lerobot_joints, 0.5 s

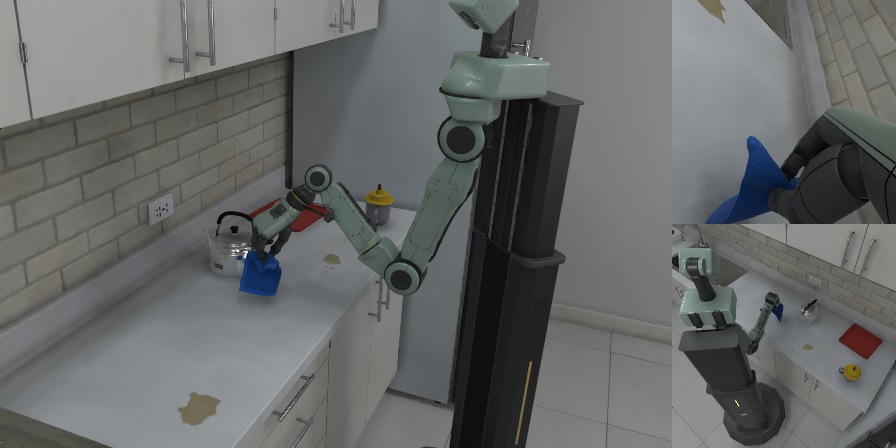R joints 42 11 127 20 -100 -52, 490 -278 1049, 8 -33 -94, 97 24 0, 0, tips 21 46 147, 23 67 149, 8 54 76, -13 52 68. Torso joints 721. Base. Camera 938 1305 1832, -35 -85 -39, -93 36 4
{"j1.pos": 41.9, "j2.pos": 11.0, "j3.pos": 127.1, "j4.pos": 20.4, "j5.pos": -100.3, "j6.pos": -51.8, "grip.pos": 0, "thumb_x.pos": 20.6, "thumb_y.pos": 45.9, "thumb_z.pos": 146.8, "index_x.pos": 22.5, "index_y.pos": 67.3, "index_z.pos": 148.6, "middle_x.pos": 8.3, "middle_y.pos": 54.2, "middle_z.pos": 75.7, "ring_x.pos": -13.3, "ring_y.pos": 51.7, "ring_z.pos": 67.8, "t1.pos": 720.9, "forward.pos": 0.0, "left.pos": 0.0, "turn_left.pos": 0.0}

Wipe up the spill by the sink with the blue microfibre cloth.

{"j1.pos": 26.8, "j2.pos": 13.5, "j3.pos": 128.2, "j4.pos": 13.8, "j5.pos": -101.9, "j6.pos": -44.3, "grip.pos": 0, "thumb_x.pos": 24.6, "thumb_y.pos": 80.7, "thumb_z.pos": 129.8, "index_x.pos": 28.6, "index_y.pos": 33.3, "index_z.pos": 130.3, "middle_x.pos": 8.2, "middle_y.pos": 54.0, "middle_z.pos": 76.3, "ring_x.pos": -13.3, "ring_y.pos": 51.8, "ring_z.pos": 67.9, "t1.pos": 720.9, "forward.pos": -0.1, "left.pos": 0.0, "turn_left.pos": 0.0}
